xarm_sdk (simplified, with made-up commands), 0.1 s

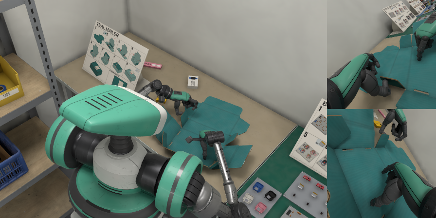R 490 -131 15, 1 1 -100, 86 50 2, 61, tips 15 -7 123, 16 96 126, 6 43 74, -10 40 66, -21 39 60. L 634 7 60, -1 -39 -92, -54 77 -33, 28, tips 21 -17 107, 16 -76 107, 6 -44 74, -10 -40 66, -22 -39 60. Base. Camera -517 -415 1269, 64 31 -70, 44 -90 0
right.set_servo_cartesian([489.9, -131.0, 15.4, 179.1, -0.4, 120.2])
right.set_gripper_position(543)
right.move_thumb(15.5, -6.8, 123.5)
right.move_index(16.0, 95.6, 126.0)
right.move_middle(6.1, 43.4, 73.9)
right.move_ring(-9.7, 40.1, 66.3)
right.move_little(-21.5, 39.0, 59.8)
left.set_servo_cartesian([633.7, 7.5, 59.7, -160.5, -12.9, -149.6])
left.set_gripper_position(247)
left.move_thumb(21.1, -16.9, 106.6)
left.move_index(16.3, -76.0, 107.2)
left.move_middle(6.2, -43.6, 74.3)
left.move_ring(-9.7, -40.0, 66.3)
left.move_little(-21.6, -39.1, 59.7)
base.move(0.0, 0.0, 0.0)

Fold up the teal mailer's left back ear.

right.set_servo_cartesian([487.4, -132.6, 0.2, 180.3, -0.6, 119.6])
right.set_gripper_position(537)
right.move_thumb(22.8, -6.9, 123.6)
right.move_index(15.4, 93.0, 126.6)
right.move_middle(6.1, 43.2, 74.3)
right.move_ring(-9.7, 40.9, 66.3)
right.move_little(-20.5, 39.0, 59.9)
left.set_servo_cartesian([631.7, -9.4, 60.6, -159.6, -11.1, -154.8])
left.set_gripper_position(267)
left.move_thumb(21.1, -15.0, 107.0)
left.move_index(16.3, -76.1, 107.3)
left.move_middle(6.2, -43.5, 74.3)
left.move_little(-20.6, -39.1, 59.3)
base.move(0.2, 0.1, 0.0)
